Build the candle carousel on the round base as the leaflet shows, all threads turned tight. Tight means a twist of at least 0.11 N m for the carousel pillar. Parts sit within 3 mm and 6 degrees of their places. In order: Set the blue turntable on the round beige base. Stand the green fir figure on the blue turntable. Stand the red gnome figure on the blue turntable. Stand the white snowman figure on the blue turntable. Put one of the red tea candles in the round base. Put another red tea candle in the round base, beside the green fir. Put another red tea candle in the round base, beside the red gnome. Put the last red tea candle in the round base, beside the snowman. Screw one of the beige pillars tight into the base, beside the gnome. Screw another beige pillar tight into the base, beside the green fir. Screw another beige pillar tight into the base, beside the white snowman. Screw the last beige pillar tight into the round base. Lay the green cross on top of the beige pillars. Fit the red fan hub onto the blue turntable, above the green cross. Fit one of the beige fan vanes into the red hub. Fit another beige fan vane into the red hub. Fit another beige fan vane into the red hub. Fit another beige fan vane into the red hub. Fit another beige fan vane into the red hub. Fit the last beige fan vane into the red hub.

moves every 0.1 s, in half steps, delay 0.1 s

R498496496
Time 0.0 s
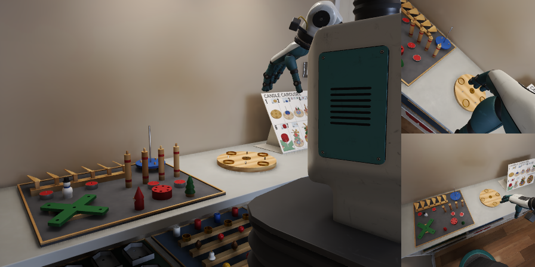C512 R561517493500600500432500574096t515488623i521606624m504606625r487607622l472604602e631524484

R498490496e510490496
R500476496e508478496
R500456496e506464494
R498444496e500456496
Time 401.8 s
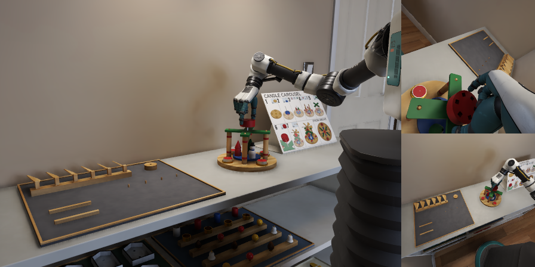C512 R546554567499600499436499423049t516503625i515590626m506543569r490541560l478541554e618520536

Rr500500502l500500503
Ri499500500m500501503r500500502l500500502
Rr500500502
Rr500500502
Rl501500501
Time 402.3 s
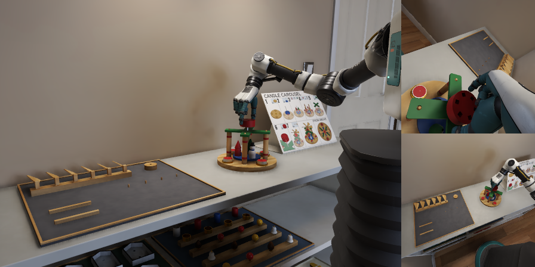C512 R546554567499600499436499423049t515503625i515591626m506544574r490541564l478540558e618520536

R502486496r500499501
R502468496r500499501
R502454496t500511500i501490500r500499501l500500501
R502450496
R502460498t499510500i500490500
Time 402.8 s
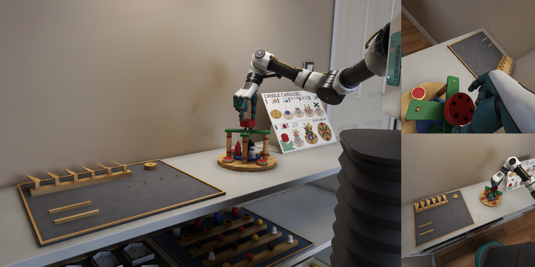C512 R546549567499600499436499423046t515505625i515588626m506544574r490540566l479540559e618518536

Rt500510500i500489500
Rt500509500i500488500
Rt500509500i500489500
R502496496t500508500
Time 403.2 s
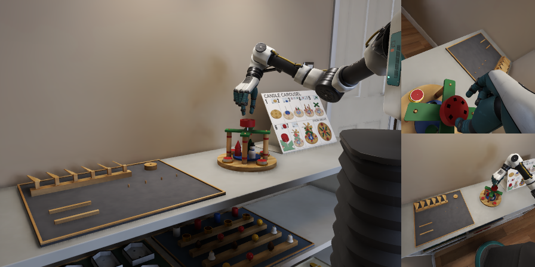C512 R547544567499600499436499423027t515517625i515575626m506544574r490540566l479540560e617517537

Rt500503499i500495499
Ri500498499 B504498507
Rt500502500 B512494521
B522490538
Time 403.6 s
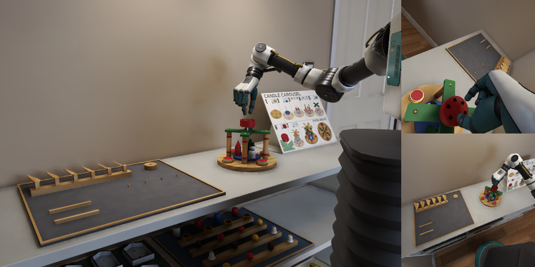C512 R546544566498600499436498423014t515525624i516565625m506544574r490540566l479540560e616517537

B532487553
B538485564
R490500498 B540484568
B538485565
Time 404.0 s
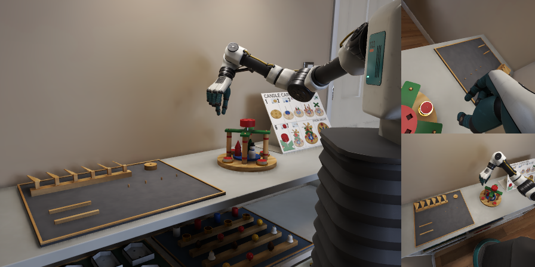C512 R514545562498600499448498415012t515527625i516566625m506544574r490540566l479540560e587517543

B534486558
B527489547
B518493532
B508497514
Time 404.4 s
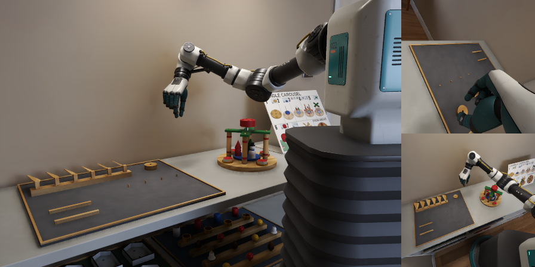C512 R476545551499600499464499407012t515527625i515566625m506544574r490540566l479540560e554517546

hold
hold
hold
hold
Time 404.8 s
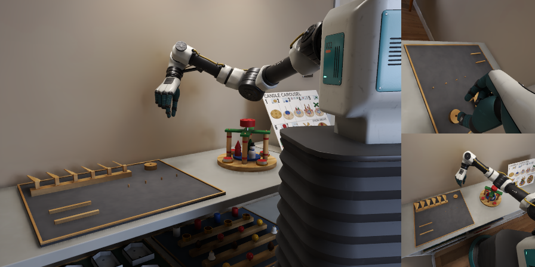C512 R473544549499600499466499406012t515527625i515566625m506544574r490540566l479540560e550516546

hold
hold
hold
hold
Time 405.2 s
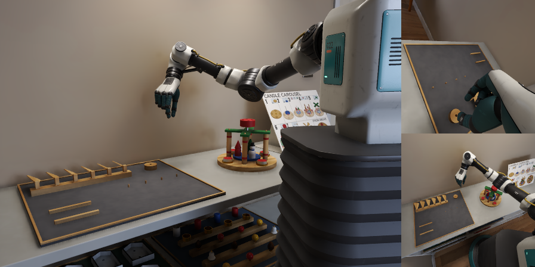C512 R472545549499600499466499406012t515527625i515566625m506544574r490540566l479540560e549517545

R483514485500510500500
R460532470500518500500
R438550455498526498500
R428558452500532498500
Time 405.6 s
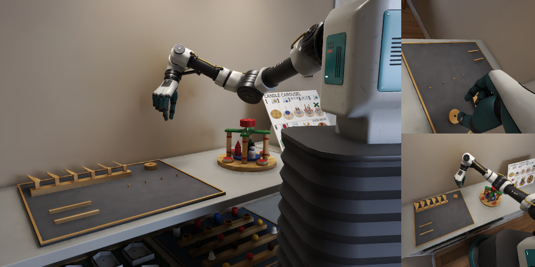C512 R469548547499600498460498408012t515527625i515566625m506544574r490540566l479540560e547520543

R423562448500536498500
R423562448500536500500
R425562448500534500500
R423562448500534500500
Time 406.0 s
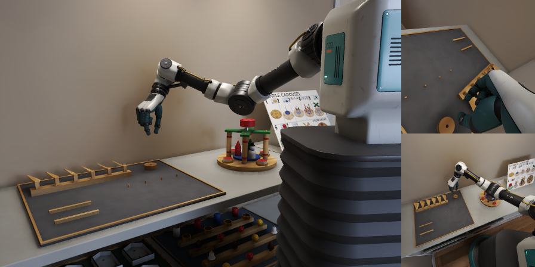C512 R454560537501600497441498420012t515527625i515566625m506544574r490540566l479540560e538528531

R425562450500534498500
R428562452500534500500
R440556459502528500500
R456544470502522500500
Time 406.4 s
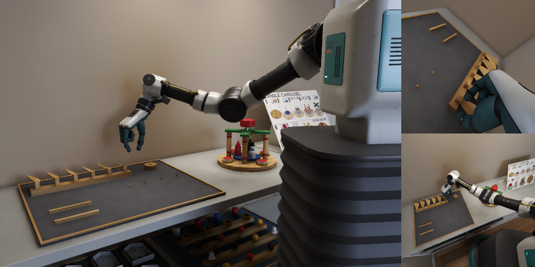C512 R438573527502600496424499435012t515527625i515566625m506544574r490540566l479540560e527532516

R477524483
hold
hold
hold
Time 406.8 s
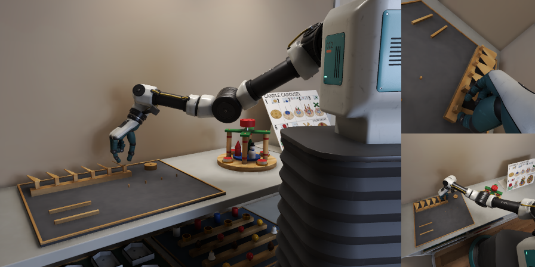C512 R432580523502600496418500443012t515527625i515566625m506544574r490540566l479540560e523531510

hold
R502516498
R502534498t500502500i500498501
R502532498t500505499i500498500m500500499r500500499l500500499
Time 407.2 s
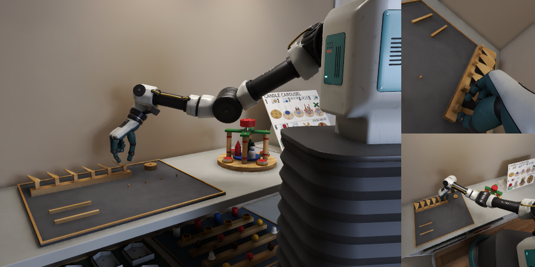C512 R432581523502600497418499443012t515527625i515566625m506544574r490540566l479540560e523531510

R502512498t500502500m500500501r499500500l500499500
Rm500500501
Rr500500501
hold
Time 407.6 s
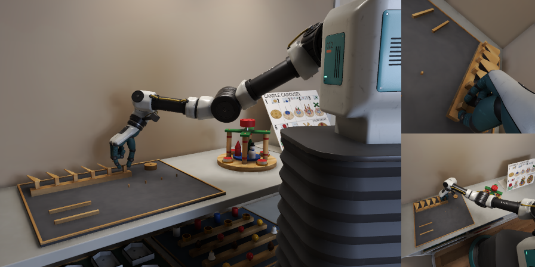C512 R432586523502600497418499443009t515530624i516564625m506544575r490540566l478539560e522531509

Rt500505500i500497501
hold
Rt500505500i500495500
Rt500505500i501493500
Rt500501500i501494500m500500499
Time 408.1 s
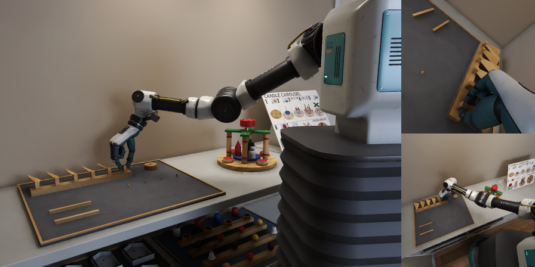C512 R432586523502600497418499443003t515534625i516561626m506544575r490540566l478539560e522531509

Rt500503499i500497499
Rt500507497i500494497m500500497r500500498l501501498
Rm500500497r500500497
Rt500508498i501493498m500500497r500500497l501500497
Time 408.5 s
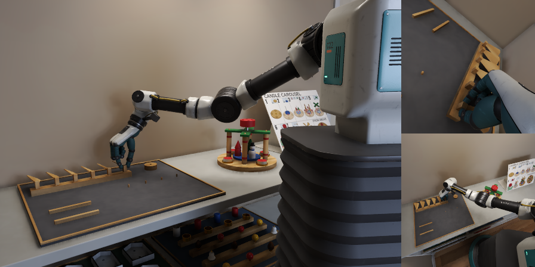C512 R432586523502600497418499443001t515535625i516558626m506544573r490540566l479539559e522531509

Rm500500497r500500497l500500497
Rm500500497r500500497
hold
Rt501507498m500500497r500501498l500501498
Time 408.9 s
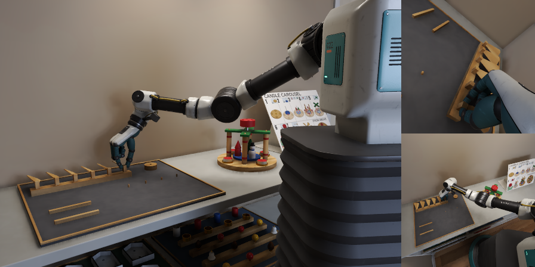C512 R432586523502600497418499443001t515535624i516558626m506544570r490540562l479539556e522531509

hold
R504484498
R506462498r500501499
R518438495502492502500
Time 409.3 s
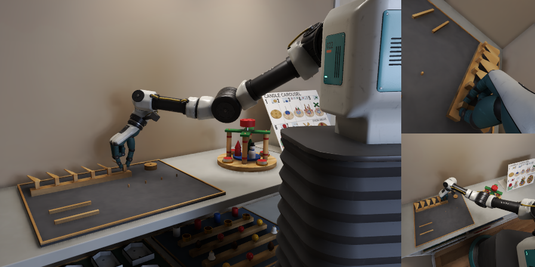C512 R432584523502600497418499443001t515535625i516558626m507544567r490541560l479540554e522531509

R541420488502480502500
R565416483500470500500
R579414480500462500500
R583418480500458500500
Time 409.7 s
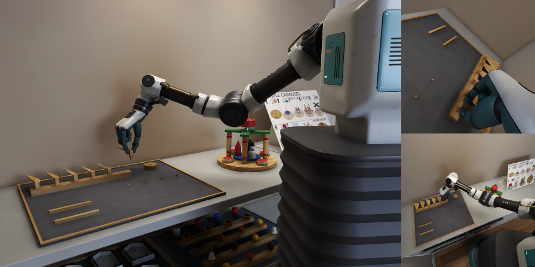C512 R441570521501600498427499432001t515535625i516558626m507544567r490541559l479540554e529535515

R583420478500456500500
R583422478500458500500
R583420476500458500500
R585418478500458500500
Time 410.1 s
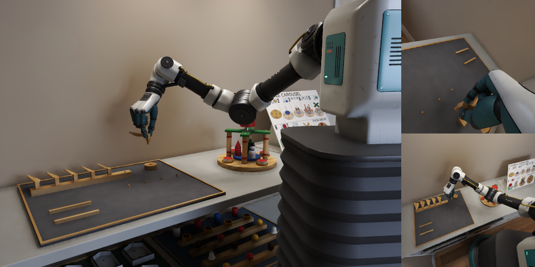C512 R457555517500600500449500414001t515535625i516558626m507544567r490541559l479540554e538535525

R585418478500456500500
R579426480500460500500
R567436481500466498500
R545454486498478498500
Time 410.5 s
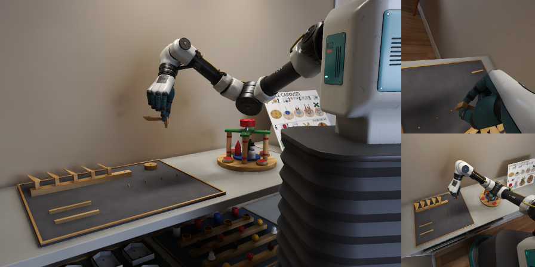C512 R472540514499600501475501403001t515535624i516558626m507544567r490541559l479540554e545528536

R522476493498490498500
hold
hold
R500496498
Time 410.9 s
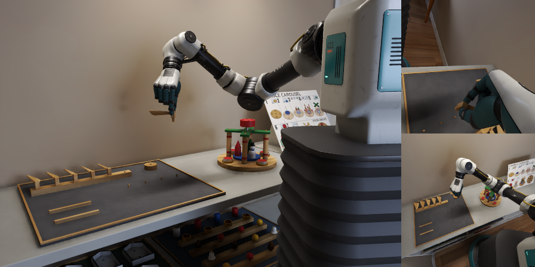C512 R476536513500600500482500402001t515535624i516558626m507544567r490541559l479540554e547525540

hold
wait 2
R500496498
hold
hold
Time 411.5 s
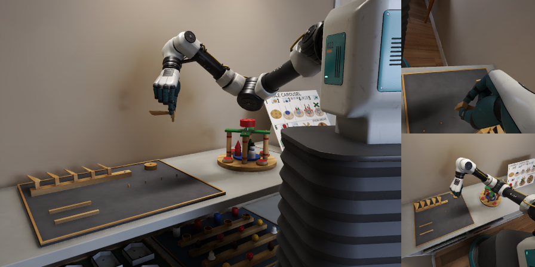C512 R476536513500600500482500402001t515535624i516558626m507544567r490541559l479540554e547525540

R502496496
hold
hold
R502496498 B497497494
B490492484
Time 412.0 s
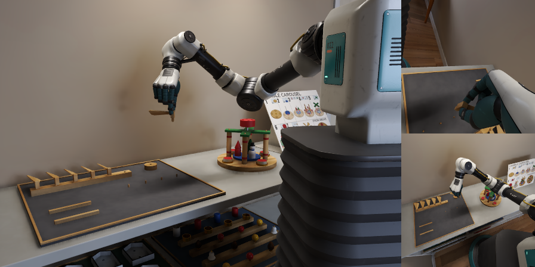C512 R476536513500600500482500402001t515535624i516558626m507544567r490541559l479540554e547525540

B483486473
B477481463
B472478455
B468476450
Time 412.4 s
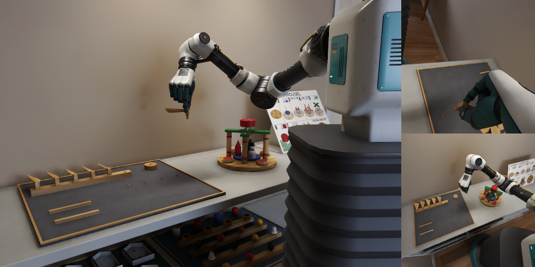C512 R491536530500600500473500404001t515535624i516558626m507544567r490541559l479540554e562524549

B467474448
B467474447
B469476450
B472479456
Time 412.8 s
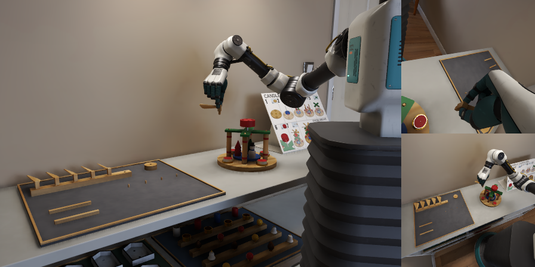C512 R521536556500600500459500409001t515535624i516558626m507544567r490541559l479540554e592525563

B478482464
B484487474
B491492485
hold
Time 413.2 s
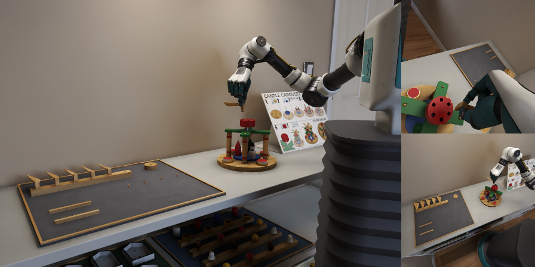C512 R542536569500600500450500414001t515535625i516558626m507544567r490541559l479540554e615525571

hold
hold
hold
hold
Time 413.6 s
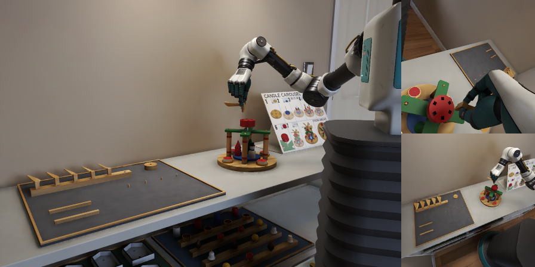C512 R541536569500600500450500414001t515535624i516558626m507544567r490541559l479540554e617525571

hold
hold
hold
hold
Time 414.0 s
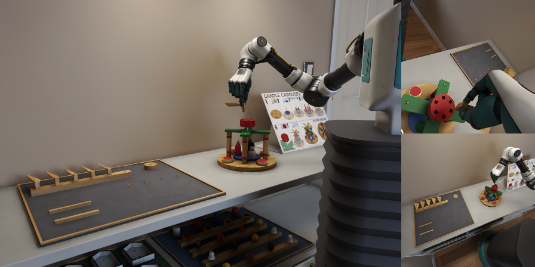C512 R542536570500600500450500414001t515535624i516558626m507544567r490541559l479540554e618525571

R500510498498498502500
R500522500
R502528500496498502500
R500524500
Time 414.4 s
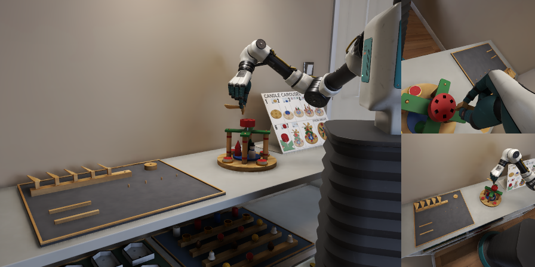C512 R542539570499600499450499413001t515535624i516558626m507544567r490541559l479540554e618526571

hold
R500504498500498500500
hold
R502496496
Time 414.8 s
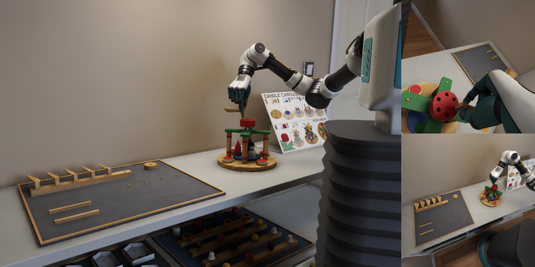C512 R542542570499600498451497413001t515535624i516558626m507544567r490541559l479540554e619527571

hold
R502498496
R502500496
R502502496
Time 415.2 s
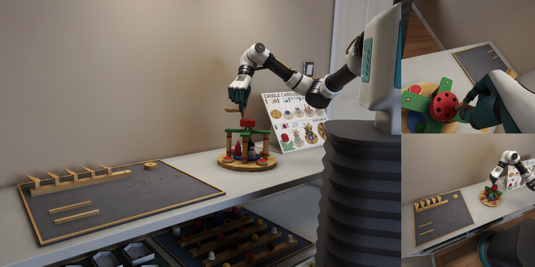C512 R542542570499600498451497413001t515535624i516558626m507544567r490541559l479540554e619527571

R502500496502498500500
R500500496
R500502496
R500504498
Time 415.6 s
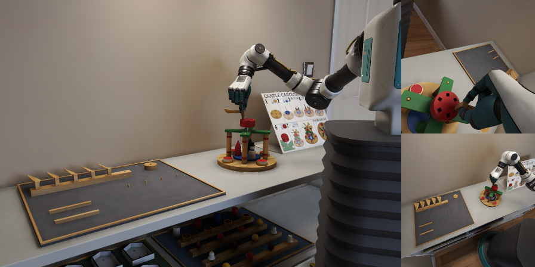C512 R542543570499600498452498412001t515535624i516558626m507544567r490541559l479540554e619527570

R502504498
hold
R502498498
Rt502507499
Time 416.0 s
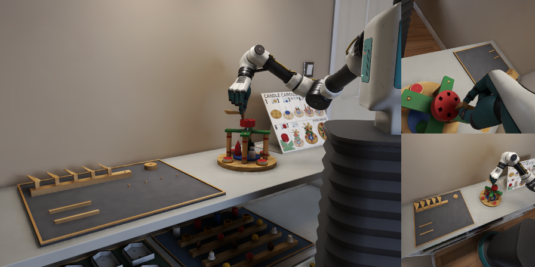C512 R542544570499600498452498412001t515535624i516558626m507544567r490541559l479540554e619528570

hold
hold
hold
hold
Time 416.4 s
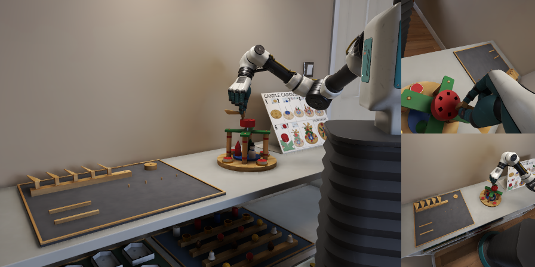C512 R542544570499600498452498412001t516535625i516558626m507544567r490541559l479540554e619528570

hold
R502498498
hold
hold
hold
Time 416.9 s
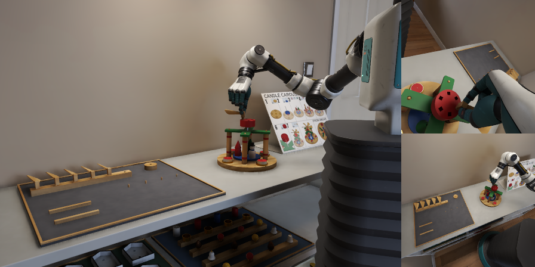C512 R542544570499600498452498412001t516535625i516558626m507544567r490541559l479540554e620528570

R502502496
R502506496
R502510498
R500510498t500505498i501495498
Rt500502499i500498499
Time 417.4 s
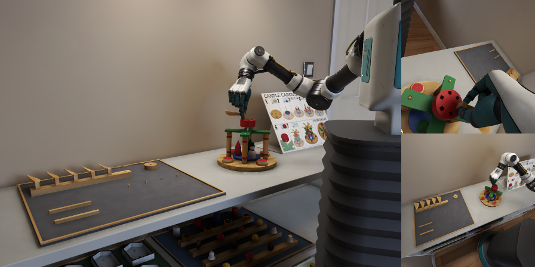C512 R542546570499600498452498412001t516535625i516558626m507544567r490541559l479540554e620528570

Rt500499500i500501500
Rt500497500i499503500
Rt500495500i499505500
Rt500495500i499505500m500500502r500500502l500500502
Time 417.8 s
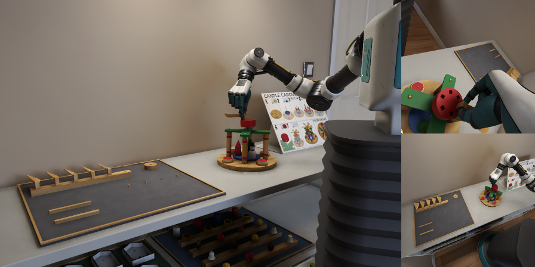C512 R542547570499600498452498412003t516534625i516560626m507544567r490541559l479540554e620529569

Rt500497500i500502500m500501503
Rt500500499m500501504
Rt500499500i500502500m500500502r500500502l500500502
R498496498m500500502
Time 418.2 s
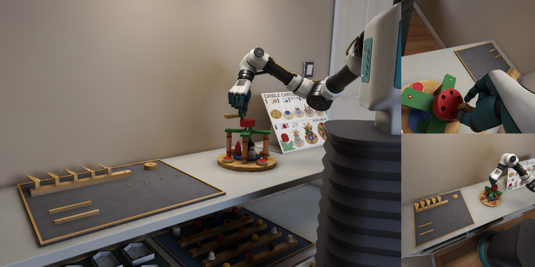C512 R542547570499600498452498412009t516530625i515564626m507545570r490541561l478540555e620529569

R496496500m500500502r500500502l500500502
R492494502r500500502l500500502
R492494502m500500502
Rt500500499r500500502
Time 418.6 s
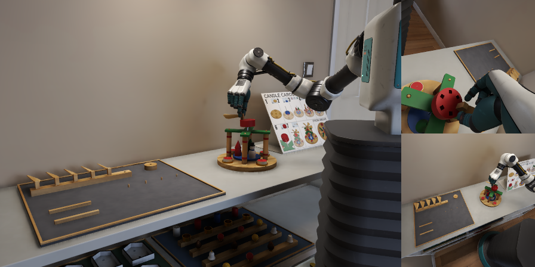C512 R541547570499600498452498412012t515528625i515566626m507545572r490541563l478540558e619529569

Rm500499501r500499501l501499501
Rr500499502
Rm499499501
hold
R502486498
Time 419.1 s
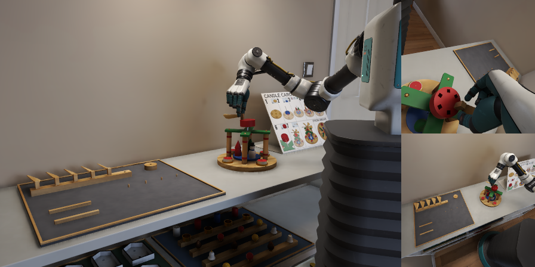C512 R540547571499600498452498412011t516528624i515566626m506543574r490540566l479539559e617530569

R502468498
R500456498t500499500
R500454498
R502464496
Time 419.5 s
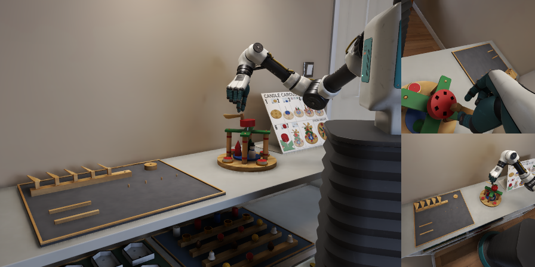C512 R540541571499600498452498412012t516528624i515566626m506543574r490540566l479539559e617528570

R502480496
hold
hold
hold
B503504500
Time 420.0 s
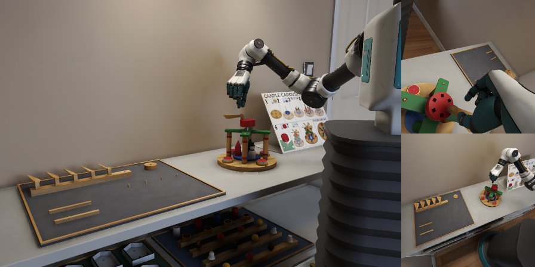C512 R540538571499600498452498412012t515527624i515566626m506543574r490540566l479539559e615526570

B510511500
B517520500
B524528500
B529535500
